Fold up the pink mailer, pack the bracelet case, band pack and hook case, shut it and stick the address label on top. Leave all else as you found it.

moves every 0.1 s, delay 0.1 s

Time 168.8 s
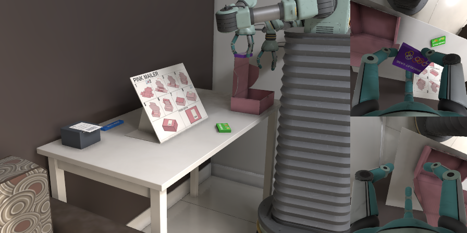C518 R629605817500600500430500428073t500456647i539522647m461522646e689553853 L582576741500600499528499404059t500539646i531484646m467482646e552531677

L521544538501492500500e518542539
L518549533501493500500e522548532
L515553529501493500500e526552525
L514557526501493500500e529554520
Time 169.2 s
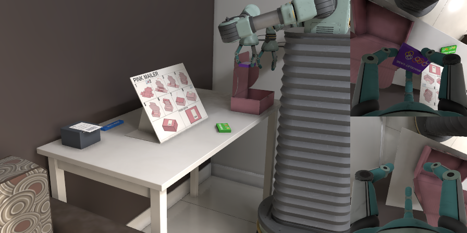C518 R629605817500600500430500428073t500456647i539522647m461522646e688553853 L589591755500600500536499407059t500539646i531484646m467482646e558543692

L513559525501493500500e533554517
L512559524501493501500e536553515
L512559524501493501500e539551515
L511555523501494501500e539545514
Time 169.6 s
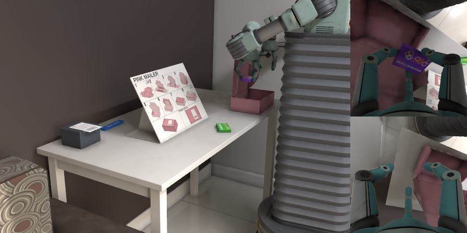C518 R629605816500600500430500428073t500456647i539522647m461522646e688553853 L593611764500600500544500410059t500539646i531484646m467482646e568561698

L508539515500496500500e529531510
L504519507e515515505
hold
hold
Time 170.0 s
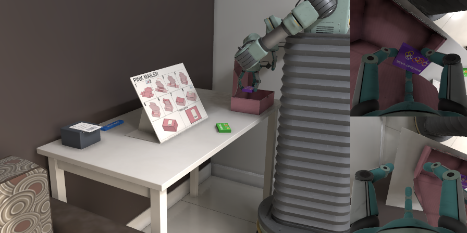C518 R629605817500600500430500428073t500456647i539522647m461522646e688553853 L595624769500600499548499412059t500539646i531484646m467482646e578573702

hold
hold
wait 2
R500498498 L500498498
hold
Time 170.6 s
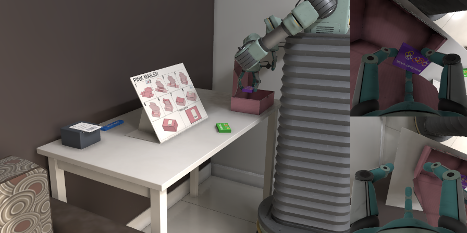C518 R629605816500600500430500428073t500456647i539522647m461522646e688554853 L595624769500600499548499412059t500539646i531484646m467482646e578573701

L500498498
hold
L501498499
hold
L501504499
L502514498501499500500
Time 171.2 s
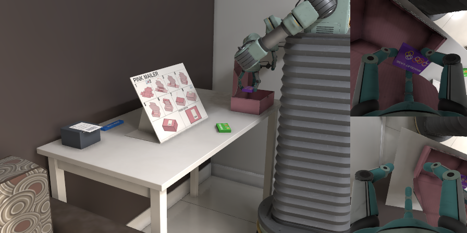C518 R629605816500600500430500428073t500456647i539522647m461522646e688554853 L595624769500600499548499412059t500539646i531484646m467482646e578573701

L502525498
L502531497
L501532498
L501533498
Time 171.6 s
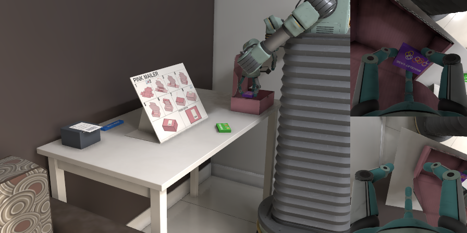C518 R629605816500600500430500428073t500456647i539522647m461522646e688554853 L596633769500600500549500413059t500539646i531484646m467482646e581577700

L501532499
L501530499
L500525499
L500520498
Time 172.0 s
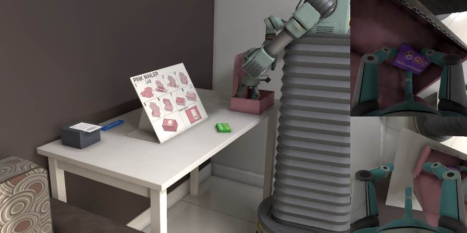C518 R629605816500600500430500428073t500456647i539522647m461522646e688554853 L596644769500600500549500413059t500539646i531484646m467482646e587582699

L500514498
L501511499
L501507499
hold
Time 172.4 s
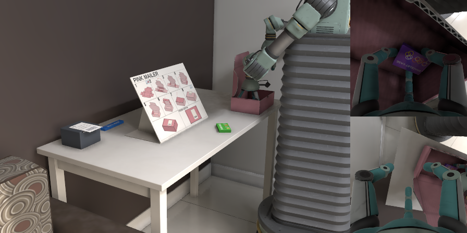C518 R629605816500600500430500428073t500456647i539522647m461522646e688554853 L596649769500600500549500413059t500539646i531484646m467482646e589584698

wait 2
Lt500492498i497503499m509509497
Lt500497500i499501500m503503500
Lt500501500i501500500m499500500
Lt500502500i502499500m498499500
Lt500503500i503498500m497499500
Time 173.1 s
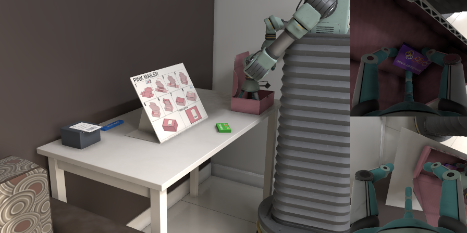C518 R629605816500600500430500428073t500456647i539522647m461522646e688554853 L596650769500600500549500413061t500541647i532483646m466481647e590585699

Lt500503500i504497500m497498500
Lt500505500i507495500m495497500
Lt500503500m495497500
Li504497500m497498500
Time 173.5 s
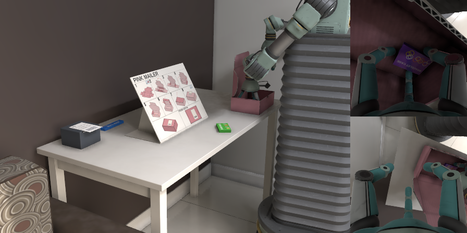C518 R629605816500600500430500428073t500456647i539522647m461522646e688554853 L596650769500600500549500413072t500545647i537480646m462479647e590585698

Lm499499500
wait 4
L501498499i500499500
L501491499
L501482499
L500470499
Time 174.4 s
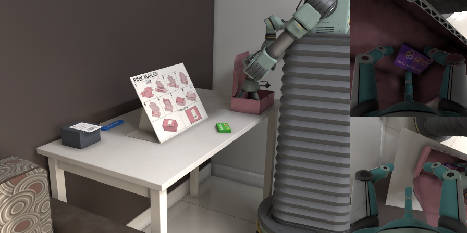C518 R629605816500600500430500428073t500456647i539522647m461522646e688554853 L596650769500600500549500413076t500546647i539477646m460478647e590585698

L500460498
L500449499e482482505
L500445499
L501458499
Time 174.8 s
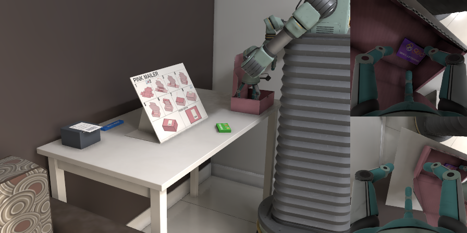C518 R629605816500600500430500428073t500456647i539522647m461522646e688554853 L596638769500600500549500413076t500546647i539477646m460478647e585581699

hold
L501494498499500500500
hold
hold
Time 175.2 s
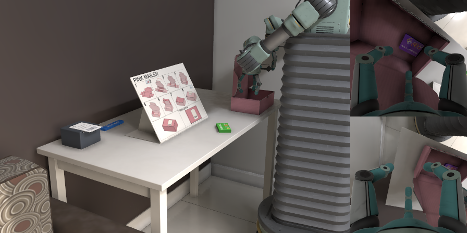C518 R629605816500600500430500428073t500456647i539522647m461522646e688553853 L596628769500600500549500413076t500546647i539477646m460478647e580576700

hold
hold
R502499499 L501473499500496500500t500508500i508496500m493495500
R504499499 L501448499500492500500t500517500i515492500m486491500
L500426500501489500500t500518500i516491500m485491500
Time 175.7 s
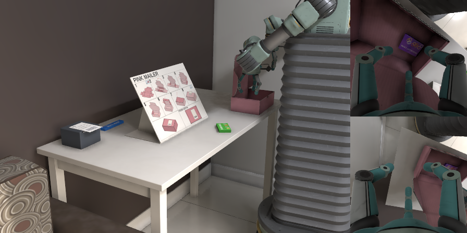C518 R629605816500600500430500428073t500456647i539522647m461522646e688554853 L596627769500600500550500413079t500548647i541476646m459477647e580575701

L500422499500488500500e464437516
L501422498500487500500e468432517
L500423497499487500500t500501500e472429515
L498428493499487500500m499499500e476432508
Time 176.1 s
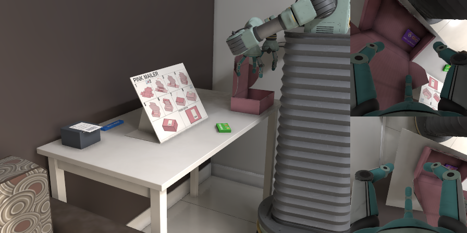C518 R630605816500600500430500428073t500456647i539522647m461522646e689553853 L596601769500600500561501421113t500565647i556468646m444468647e568555706

L495435487500488499500
L489446478500488499500
L483456468500488500500
L476470457500487500500e481470458
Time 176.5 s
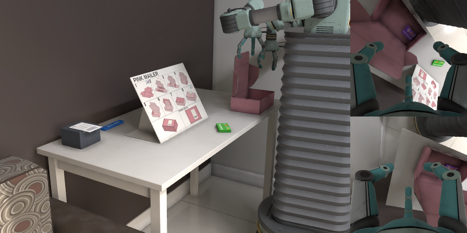C518 R630605817500600500430500428073t500456647i539522647m461522646e689553853 L594579766500600500572500431114t500565647i556468646m444467647e559533706

L471481448500487500500e482483445
L466491440500487499500e485494434
L463495435500488500500e489498427
L462498433499488500500e494501424
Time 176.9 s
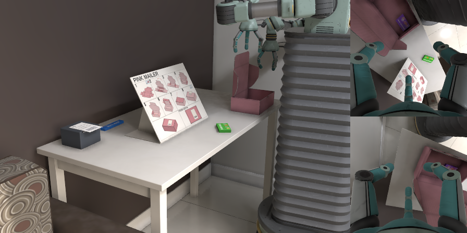C518 R630605816500600500430500428073t500456647i539522647m461522646e689553853 L585571750500600501582501442115t500565647i557468646m444467647e553524688

L462499433499488500500e500503423
L462499433499488500500e505502421
L463499433500488500500e511501422
L464502435500488500500e516504427
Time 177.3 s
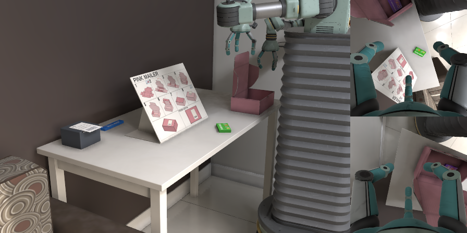C518 R630605816500600500430500428073t500456647i539522647m461522646e689553853 L571571728500600500589500455115t500565647i557468646m444467647e552524662

L466506439500487500500e520508434
L469514447499487500500e520513448
L475525455499487500500
L481538467499488500500
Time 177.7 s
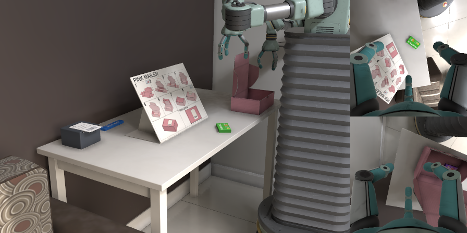C518 R630605816500600500430500428073t500456647i539522647m461522646e689553853 L559573707500600501595500468115t500565647i557468646m444467647e558526638

L487548477500488501500
L493559487500488501500
L498568494500488501500e516545496
L500573498500487500500e517548501
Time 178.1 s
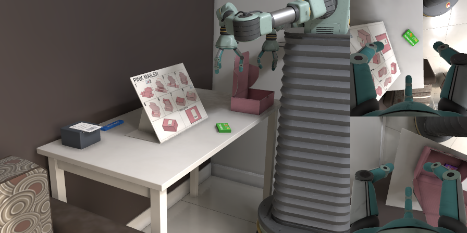C518 R630605816500600500430500428073t500456647i539522647m461522646e689553853 L553588698500600500598500482115t500565647i557468646m444467647e564536628

L501575499500487501500e518548504
L501575499500487501500e519546506
L501571499500489501500
L501550500501492501500
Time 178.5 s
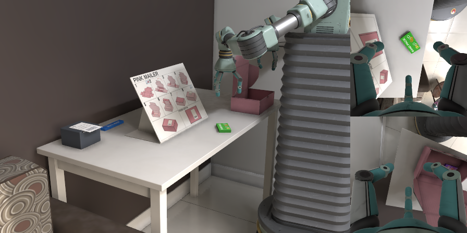C518 R630605816500600500430500428073t500456647i539522647m461522646e689553853 L553614697500600499600500498115t500565647i557467646m444467647e570552629

hold
hold
L501499500500500500500
hold
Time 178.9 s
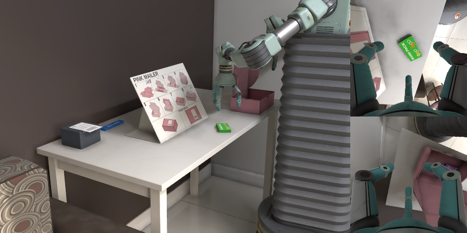C518 R630605816500600500430500428073t500456647i539522647m461522646e689553853 L553627697500600500600500505115t500565647i557467646m444467647e573559630

hold
L497512492t500495500i496502500m503502500
L493526484t500489500i491505500m509506500
L492537480t500496501i495503501m504503501
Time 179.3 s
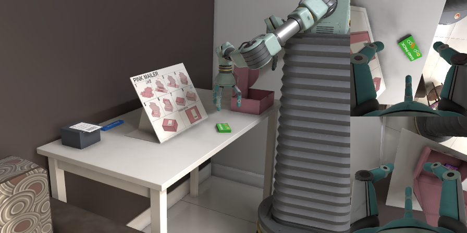C518 R630605816500600500430500428073t500456647i539522647m461522646e689553853 L552627697500600500600500504113t500564647i556468646m444468647e573559630

L492538483t500501500i498501500m501501500
L496536489t500501500i497502500m504502500
L498533494m503501499
L500527498t500496500m503502500
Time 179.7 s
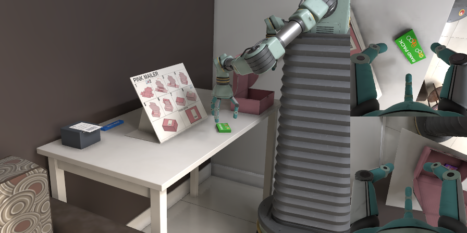C518 R630605816500600500430500428073t500456647i539522647m461522646e689553853 L550640691500600500600500505101t500560647i550471647m449471647e578564629

L501520500t500498500i499500500m501500500
L501515500t500495500i494504500m506503500
L501511500t500498500i499500500m501500500
L501507499t500497500i496502500m504503500
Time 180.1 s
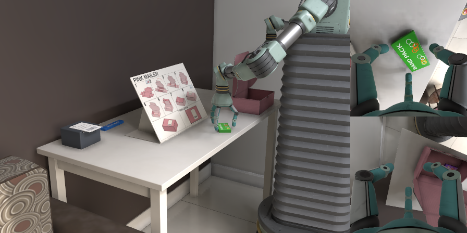C518 R630605816500600500430500428073t500456647i539522647m461522646e689553853 L549649691500600500600500504094t500556647i547473647m453473647e579568631

L501503500t500500499i502499500m498499500
Li502499500
hold
hold
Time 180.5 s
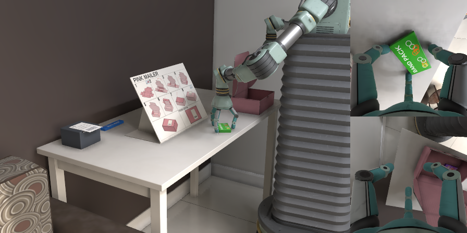C518 R630605816500600500430500428073t500456647i539522647m461522646e689553853 L550651691500600500600500504092t500555646i546473647m454473647e580569631

Lt500495501i496502500m504502500
Lt500487501i490506500m510506500
Li490506500m510506500
Lt500488500i490506500m510506500
Lt500498499i498501499m502501499
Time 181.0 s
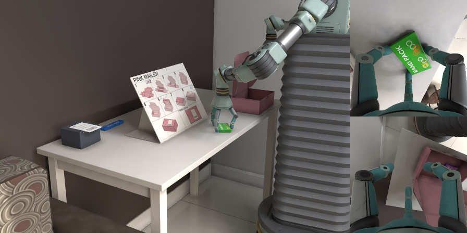C518 R630605816500600500430500428073t500456647i539522647m461522646e689553853 L550651691500600500600500504075t500545647i539477647m460477647e580569631

Lt500494498i495505498m505505498
Lt500490497i490508497m510508497
Lt500488498i490509498m510509498
Lt500485497i489510498m511510498
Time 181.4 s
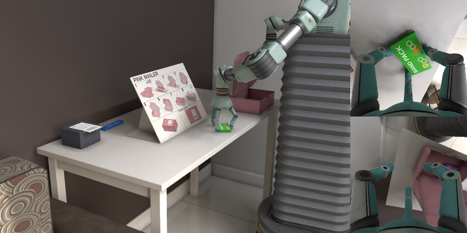C518 R630605816500600500430500428073t500456647i539522647m461522646e689553853 L550651691500600500600500504069t500545646i535478646m465478646e580569631

Lt500484497i493509498m508510498
Lt500486498i495510499m505509499
Lm503509499
Li496511498m503510498
hold
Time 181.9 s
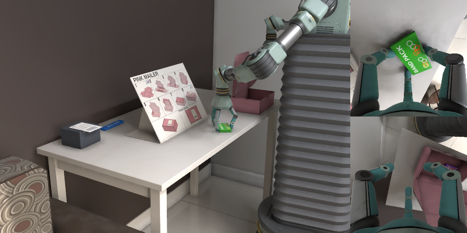C518 R630605816500600500430500428073t500456647i539522647m461522646e689553853 L550651691500600500600500505063t500545647i531479646m469480646e580569631

L501496499i497511498m503510498
L501482499
L501466500t500485497i498511498m501510498
L503455502
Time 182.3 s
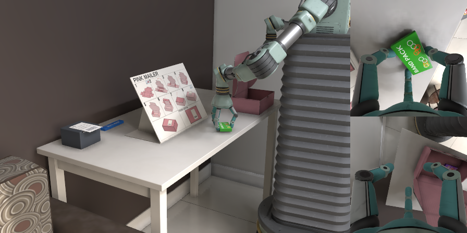C518 R630605816500600500430500428073t500456647i539522647m461522646e689553853 L550648691500600500600500504063t500546647i531480646m469481646e580568631

L507454505500501500500
L515459511500505500500
L522464517500511500500i499511498m500510499
L532472526500521500500
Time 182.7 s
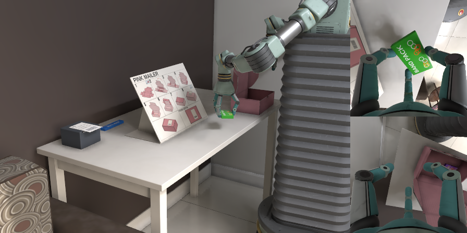C518 R630605816500600500430500428073t500456647i539522647m461522646e689553853 L552633693499600500600501502064t500546647i531481646m469481645e577562628

L539478533500530500500
L548485540500536499500
L553489544499538499500e491516539
L555492549500539500500
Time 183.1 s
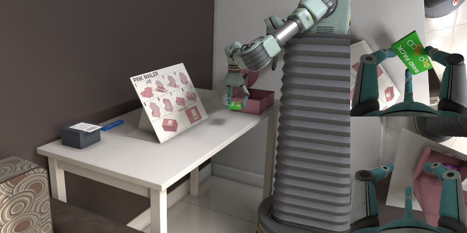C518 R630605816500600500430500428073t500456647i539522647m461522646e689553853 L566626704500600500595500468064t500546647i531481646m468482646e573562633

L553493552500539500500
L549494555500539500500
L545495558500538499500
L540496561500538499500e498514573
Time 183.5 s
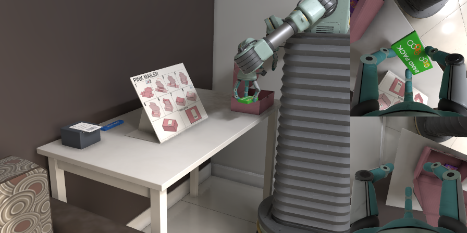C518 R630605816500600500430500428073t500456647i539522647m461522646e689553853 L583625722500600500570500429064t500546647i531481646m468482646e570568650

L535497564500538500500e504513575
L531498566500539500500e509511576
L528498568500539500500e513507575
L525499569501539500500e518505573
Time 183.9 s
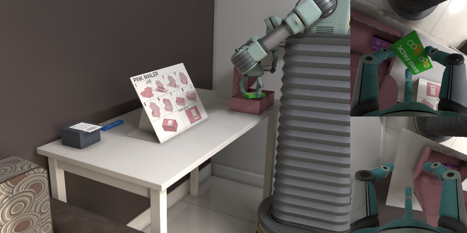C518 R630605816500600500430500428073t500456647i539522647m461522646e689553853 L595624744500600499532500405064t500546647i531481646m468482646e571572676

L523499570501538500500e524504571
L521499571501538500500e529502569
L520498571501538500500e534499568
L520498571501539500500e538496566
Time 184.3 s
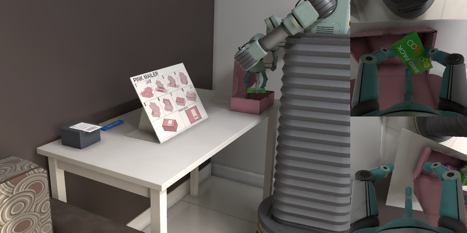C518 R630605816500600500430500428073t500456647i539522647m461522646e689553853 L603624769500600499487499401064t500546647i531481646m468482646e578573700

L519498567501537500500e539493561
L514498547501526500500
hold
L501498505501504500500
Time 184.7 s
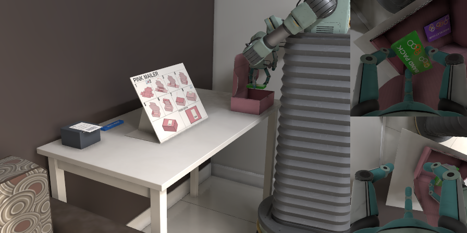C518 R630605817500600500430500428073t500456647i539522647m461522646e689553853 L609624790500600499450499413064t500546647i531481646m468482646e590571721

hold
hold
L500499498
hold
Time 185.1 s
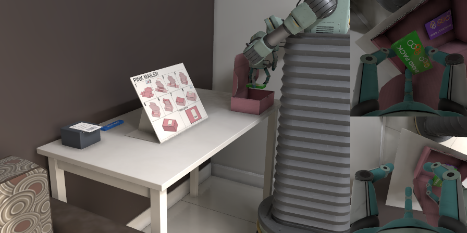C518 R630605816500600500430500428073t500456647i539522647m461522646e689553853 L609624790500600500449500414064t500546647i531481646m468482646e591571722

hold
L501499498
L501499498
hold
L501499498500500501500
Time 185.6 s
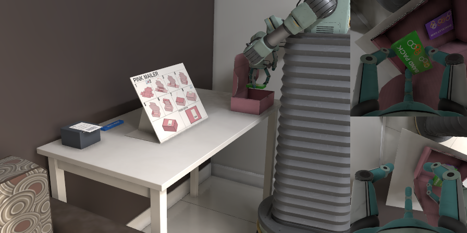C518 R630605816500600500430500428073t500456647i539522647m461522646e689553853 L609624790500600500449500414064t500546647i531481646m468482646e591571722

hold
hold
hold
L501509500
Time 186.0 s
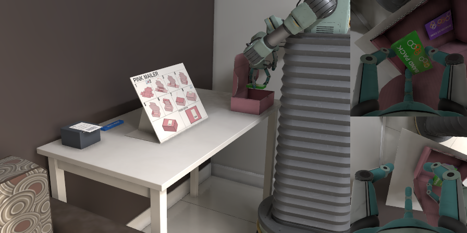C518 R630605816500600500430500428073t500456647i539522647m461522646e689553853 L609624790500600500449500414064t500546647i531481646m468482646e591571722

L501520500
L502530500
L501532499
L501532499
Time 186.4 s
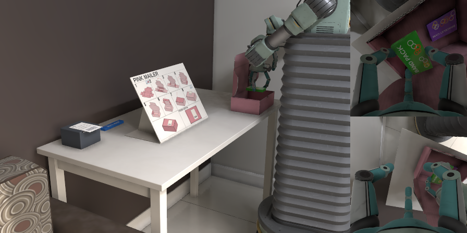C518 R630605816500600500430500428073t500456647i539522647m461522646e689553853 L609630791500600500449499414064t500546647i531481646m468482646e594573722

L500532499
L501531499
L501528498
L501522498
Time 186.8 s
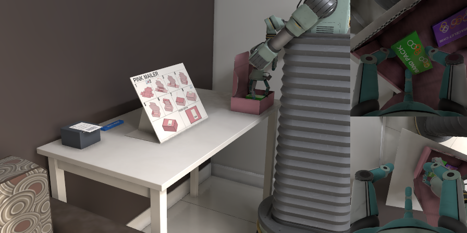C518 R630605816500600500430500428073t500456647i539522647m461522646e689553853 L609642791500600500449499414064t500546647i531481646m468482646e598577721

L500516498
L500512499
L500509499
L501505499
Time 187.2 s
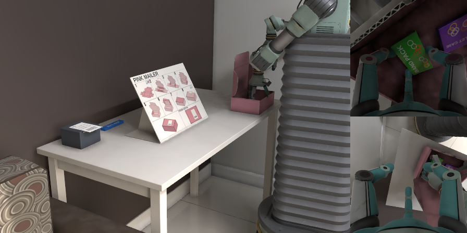C518 R630605816500600500430500428073t500456647i539522647m461522646e689553853 L609649791500600500449499414064t500546647i531481646m468482646e601579721

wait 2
Lt500487498i499507499m502505499
Lt500496500i500502500m500502500
Lt500501500i501500500m499500500
Lt500502500i502499500m498499500
Lt500503500i503499500m496499500
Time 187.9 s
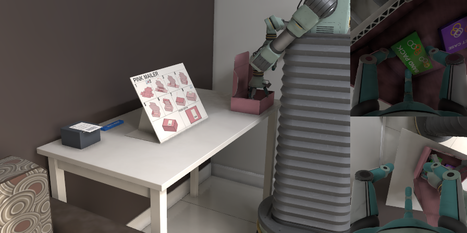C518 R630605816500600500430500428073t500456647i539522647m461522646e689553853 L609650791499600500449499414066t500548647i531480646m468481646e602579722

Lt500503500i505498500m495498500
Lt500507500i514494501m487494501
Lt500507500i515493501m486493501
Lt500503500i515493501m487493501
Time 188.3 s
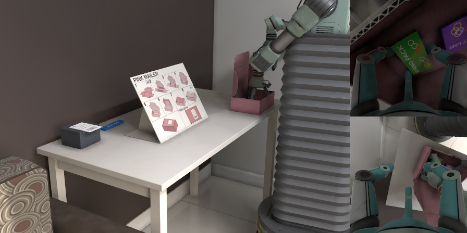C518 R630605816500600500430500428073t500456647i539522647m461522646e689553853 L609650791500600500449500414080t500554647i539477646m461477646e602579722

Lt500497500i511495500m490495500
Lt500495500
Li504498500
Li502499500m499499500
